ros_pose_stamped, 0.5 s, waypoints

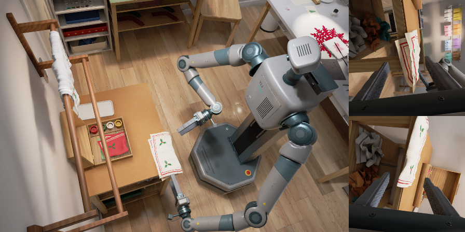R 474 -94 35, 91 18 -38, 37 7 93, 79. L 613 158 -4, -2 -98 -18, -1 -18 98, 83. Base. Camera 898 434 1448, -26 -40 -88, -93 34 13
right_pose: {position: {x: 0.4743, y: -0.0938, z: 0.0346}, orientation: {x: 0.528, y: 0.640, z: 0.432, w: 0.353}}
right_gripper: {position: 0.0795}
left_pose: {position: {x: 0.6133, y: 0.1576, z: -0.0039}, orientation: {x: 0.767, y: -0.007, z: -0.004, w: 0.642}}
left_gripper: {position: 0.0826}
base: {forward: 0.0000, left: 0.0000, turn_left: 0.000}

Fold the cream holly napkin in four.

right_pose: {position: {x: 0.4743, y: -0.0936, z: 0.0346}, orientation: {x: 0.528, y: 0.640, z: 0.432, w: 0.353}}
left_pose: {position: {x: 0.6133, y: 0.1247, z: 0.0052}, orientation: {x: 0.767, y: -0.007, z: -0.004, w: 0.642}}
base: {forward: 0.0001, left: 0.0000, turn_left: 0.000}
